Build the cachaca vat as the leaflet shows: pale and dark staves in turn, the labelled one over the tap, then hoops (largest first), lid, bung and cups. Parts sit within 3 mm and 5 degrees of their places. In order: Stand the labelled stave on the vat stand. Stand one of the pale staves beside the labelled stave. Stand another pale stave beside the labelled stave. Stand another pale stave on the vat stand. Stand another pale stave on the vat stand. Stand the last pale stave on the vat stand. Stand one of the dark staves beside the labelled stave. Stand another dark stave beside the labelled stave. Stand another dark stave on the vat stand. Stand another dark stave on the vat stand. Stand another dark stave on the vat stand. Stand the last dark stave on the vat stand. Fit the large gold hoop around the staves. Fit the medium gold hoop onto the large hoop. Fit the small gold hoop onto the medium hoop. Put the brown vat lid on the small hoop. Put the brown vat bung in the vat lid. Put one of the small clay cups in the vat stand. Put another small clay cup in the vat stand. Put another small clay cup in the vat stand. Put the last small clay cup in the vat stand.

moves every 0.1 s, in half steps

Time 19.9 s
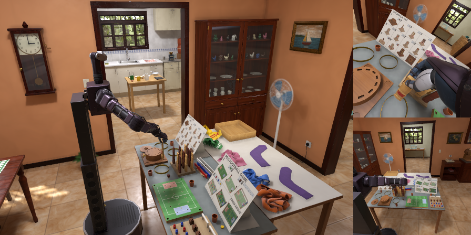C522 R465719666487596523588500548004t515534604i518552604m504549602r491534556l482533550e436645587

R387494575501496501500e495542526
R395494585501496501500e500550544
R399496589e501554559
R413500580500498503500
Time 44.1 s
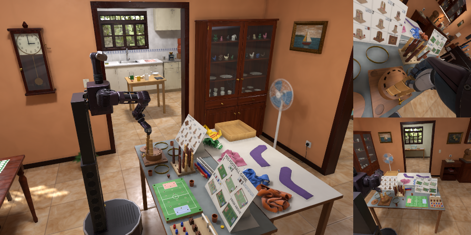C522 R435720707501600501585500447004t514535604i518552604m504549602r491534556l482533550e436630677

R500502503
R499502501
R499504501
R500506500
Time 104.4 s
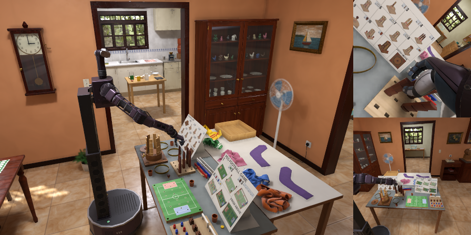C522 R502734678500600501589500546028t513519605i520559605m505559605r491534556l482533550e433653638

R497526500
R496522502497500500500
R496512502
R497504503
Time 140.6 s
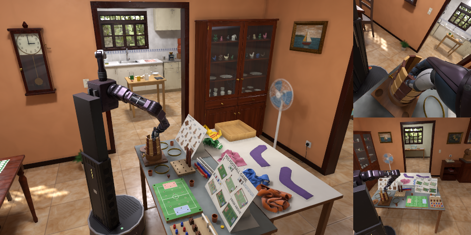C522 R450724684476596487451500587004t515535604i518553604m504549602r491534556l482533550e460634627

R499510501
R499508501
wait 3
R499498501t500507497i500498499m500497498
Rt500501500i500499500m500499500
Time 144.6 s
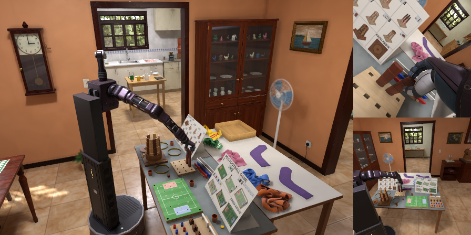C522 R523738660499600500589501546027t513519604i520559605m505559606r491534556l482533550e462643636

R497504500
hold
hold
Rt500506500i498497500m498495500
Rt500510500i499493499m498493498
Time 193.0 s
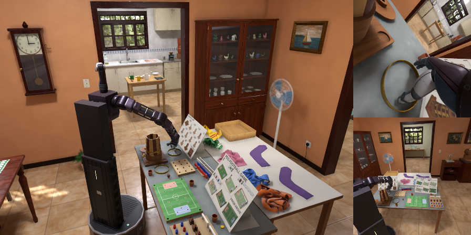C522 R491771721517599504466502594081t514498605i519598600m504600604r492533555l482533550e466672672

R499516499
R499518501i500499501
R497518500
R499516499i500501500
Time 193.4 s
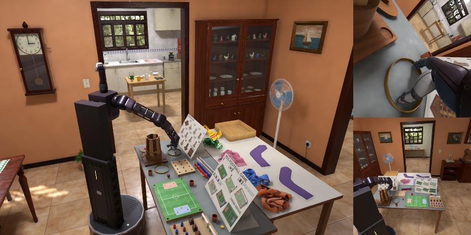C522 R491775721516599504466502594081t514498605i519598600m504600604r492533555l482533550e464676674

R497510500i500502499
hold
R497500500
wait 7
Rt499493498i500503498m500505498
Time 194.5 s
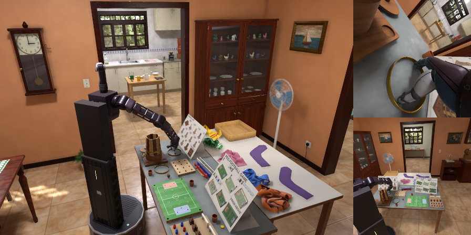C522 R491776721517599504466502594081t514498605i519600599m504600604r492533555l482533550e463678675

Rt498489497
Rt498489497
Rt498491497m500503499
Rt499490496
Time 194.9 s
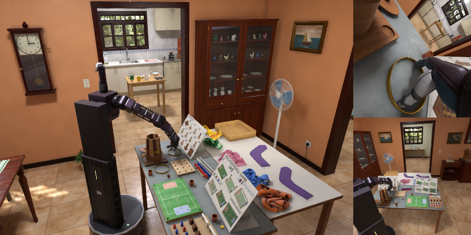C522 R491776721517599504466502594081t512491603i519600599m504601603r492533555l482533550e463678675

Rt500489496m499505498
Rt502488496m499507497
Rt502487495i501503498
Rt504487495m499507497
Rt504487495
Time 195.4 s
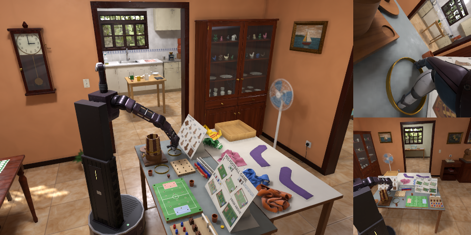C522 R491776721516599505466501594081t512490603i519599600m503600603r492533555l482533550e463678675

hold
Rt503487494i500503498m500506497
Rt503488495m500507497
R499496499t504486494
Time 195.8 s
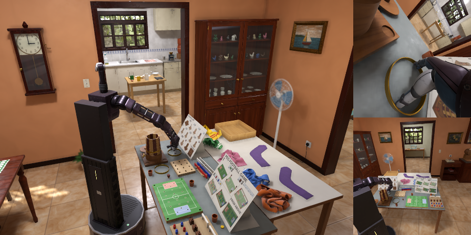C522 R491776721516599505466501594081t515489603i519598600m503599604r492533555l482533550e463678675

R499488499t502484492i500503498m500507497e508484500
R497476500t502485493
R499466501i499503498m500507497
R497468500
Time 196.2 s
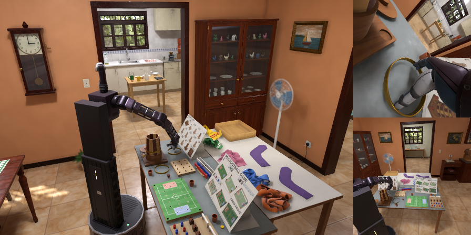C522 R491771721517598504466502594081t516487602i519596601m504596604r492533555l482533550e466673673

hold
hold
R499498501
hold
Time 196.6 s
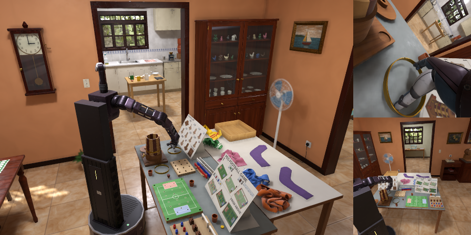C522 R491770720517599504466502594081t516486602i519596601m504596604r492533555l482533550e467671672

R499494501
R497474500500494500500
R497448500500486500500
R500416500500472500500
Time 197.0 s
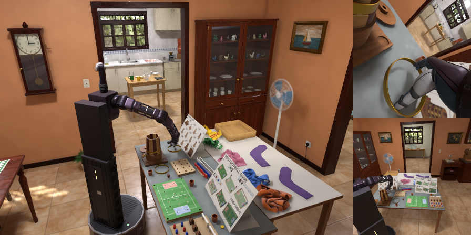C522 R491763721516599505460502592081t517486602i519596601m504596604r492533555l482533550e469667671

R499392501501462501500
R499372499501452501500
R496364499500446503500
R493362496500440503500
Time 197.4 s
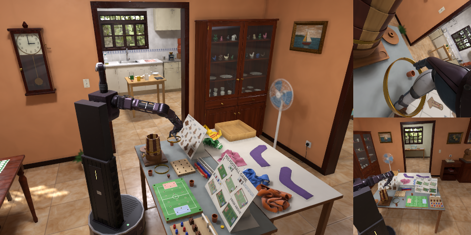C522 R490738721513598511432501573081t517486602i518596601m504596604r492533555l482533550e472651664

R490370493499440501500
R483388489499448501500
R471414487499456501500
R456446483499462501500
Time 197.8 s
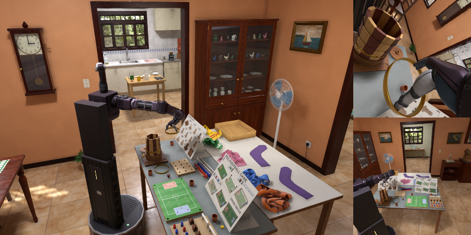C522 R486718718508599515411500545081t516486602i518595601m504596604r492533555l482533550e471643657

R441472475499466501500
R418486461497460503500
R400492449499452504500
R387492439500448503500
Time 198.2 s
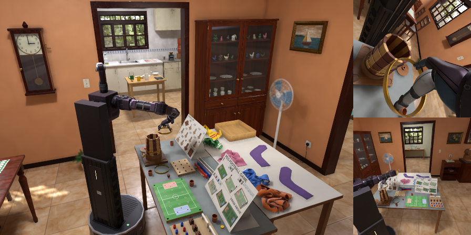C522 R469715710502599516401500517081t517486602i518595602m504596604r492533555l482533550e469642649

R384492436500452503500
R394494443499462501500
R413498453499474501500e476502461
R440506467499486501500e484506471
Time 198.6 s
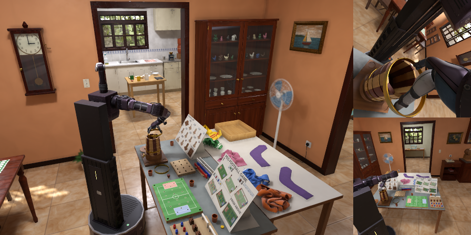C522 R450714699499599516400500493081t517486602i518595602m504596604r492533555l482533550e464642639

R463512481
R483510492
R493504499
hold
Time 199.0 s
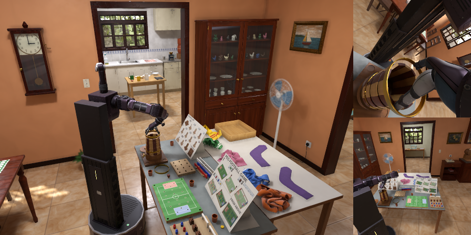C522 R447716697498599515400499492081t517486602i518595602m504596604r492533555l482533550e463642637

hold
hold
R496502502499500501500
R494508503
R494512503
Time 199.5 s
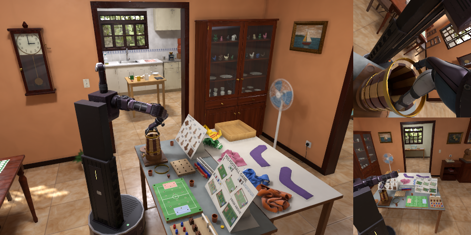C522 R446717697497599515400498492081t517486602i518596601m504596604r492533555l482533550e464642638

R497512503
R499510501
R497508500
R497506500
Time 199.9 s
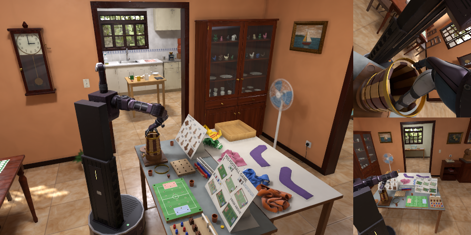C522 R446720697497599515400498492081t517486602i518596601m504596604r492533555l482533550e464642639

hold
hold
hold
R497498503t496515502i502482504m501482501
R496496502
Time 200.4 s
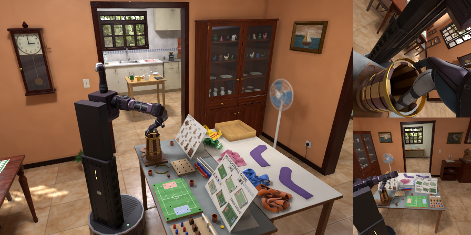C522 R446720697497599515400498492081t516486602i519593603m504593605r492533555l482533550e465643640

R496496502t497516503i501486503
R496496502i500495500m500495500
R496494502t500513501i500485500m500488500
R499492501t500501499i500498500m500498500
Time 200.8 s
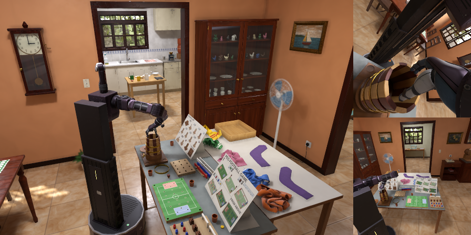C522 R445719697497599515400498492057t513505606i520574606m505575606r492533555l482533550e464642639

R499488501
R499486501
hold
Rm500501500
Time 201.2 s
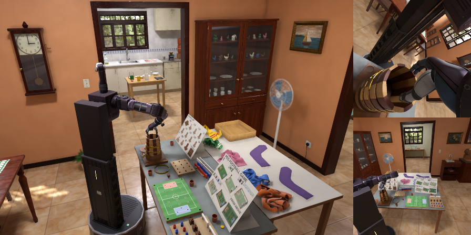C522 R446717697497599515400498492061t513503605i520576606m505576605r492533555l482533550e464642638

hold
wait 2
R499484499
R501470496
R509468479500508500500
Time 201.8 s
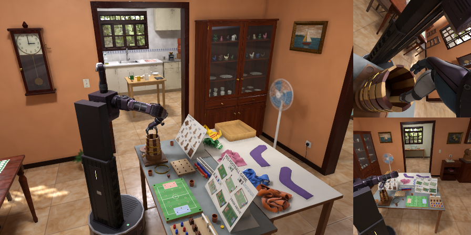C522 R446714696497599515400498492061t513502605i520576606m505576605r492533555l482533550e463642636

R519478457500516500500
R532492431501532499500
R542504413503544497500
R549512400504556496500
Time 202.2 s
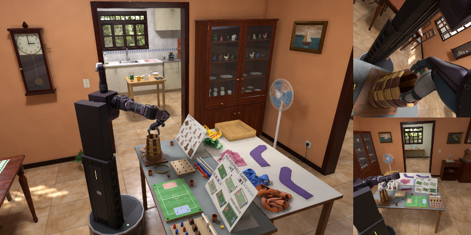C522 R452712684501599516401499512061t513502605i520576606m505576605r492533555l482533550e452640623

R551516397504562496500
R550518398501562496500
R547518404501556496500
R542514418501546496500
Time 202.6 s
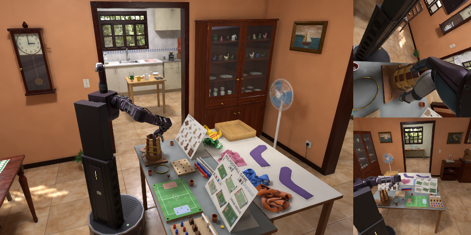C522 R463715663510598517415500552061t513502605i520576606m505576605r492533555l482533550e437638610

R534512436500534497500
R520506464500518497500
Re493508496
R500500503499500499500
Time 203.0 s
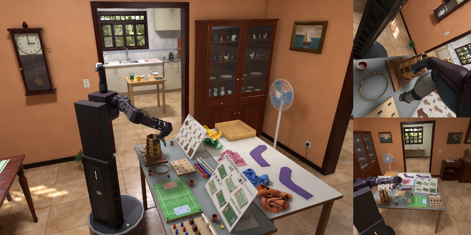C522 R468717654514598516424501565061t513502605i520576606m505576605r492533555l482533550e432639607

hold
hold
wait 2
R500500506
hold
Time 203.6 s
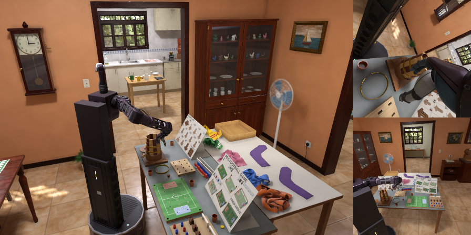C522 R468717654515598515424501565061t513502605i520576606m505576605r492533555l482533550e432640607

hold
hold
hold
R497510503e499514501
R497526503e500530500
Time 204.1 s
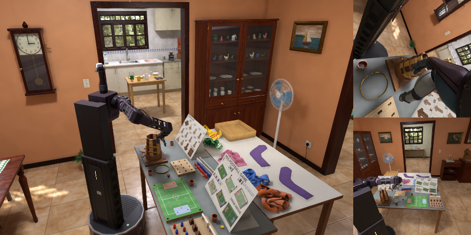C522 R468718654515598515424501565061t513502605i520576606m505576605r492533555l482533550e432641607

R500540503e500542500
R500544503e500548500
R500538503e500544500
R497524503e500528500
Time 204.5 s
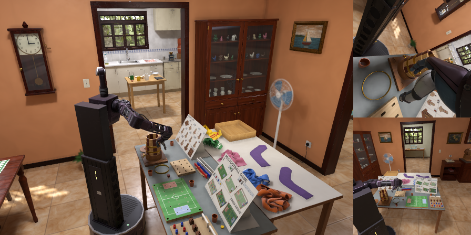C522 R468726654515598515424501565061t513502605i520576606m505576605r492533555l482533550e432649607

hold
hold
hold
hold
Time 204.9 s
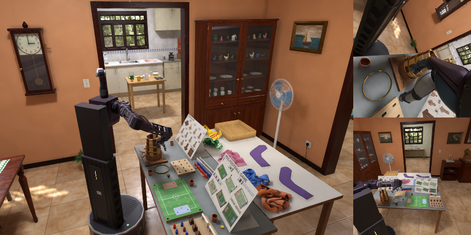C522 R468727654515598515424501565061t513502605i520576606m505576605r492533555l482533550e432650607

R500522503t500493500i500507500m500507500
R500544503t500492500i500508500m500508500
R500572503
R497592503e520554516
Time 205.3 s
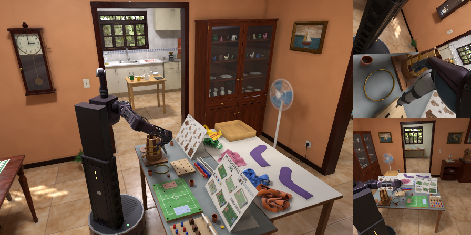C522 R468736654514598515424501565077t513495605i520584606m505584606r492533555l482533550e434654609

R496608502e523568522
R497614500499502499500e519580526
R500606500e482614522
R499594501e451638525
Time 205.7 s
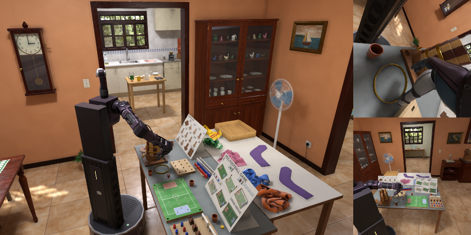C522 R468758654515598515424502565077t513494605i520584606m505584605r492533555l482533550e436672613

R496570504e454616528
R494548506e474574528
R499524504e490536516
hold
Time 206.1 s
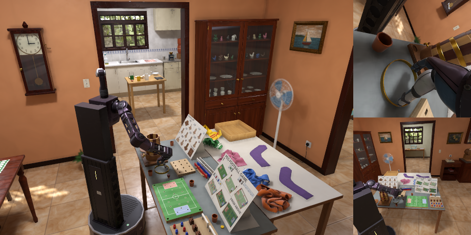C522 R468769654515598515424502565077t513495605i520584606m505584605r492533555l482533550e429689618

R499500501
hold
hold
R500500503
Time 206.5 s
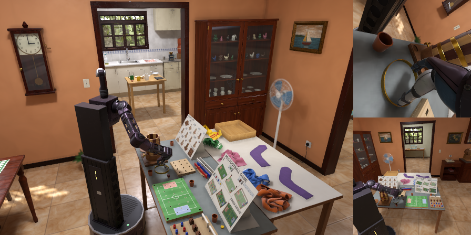C522 R468769654515598515424502565077t513495605i520584606m505584605r492533555l482533550e429689618

Rt501504500i498506498m498508499
Rt502510500i499516494m498513498
hold
Rm500508499
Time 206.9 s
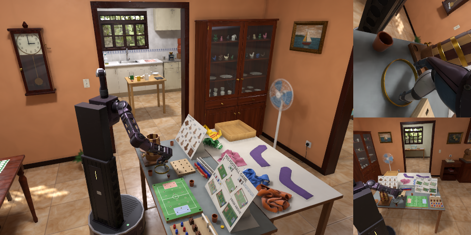C522 R468769654515598515424502565081t514504605i519598600m503596604r492533555l482533550e429689618

hold
hold
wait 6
R499506499t499498500i500502499
R497512497e497514509
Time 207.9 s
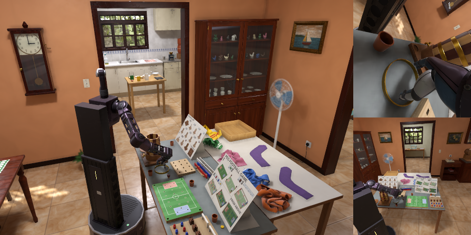C522 R468770654515598514424502565081t514504605i519599600m504599604r492533555l482533550e429689618

R496516499e495520511
R497516500t500499500e496520513
R499518501e498522514
R499518501e499522516
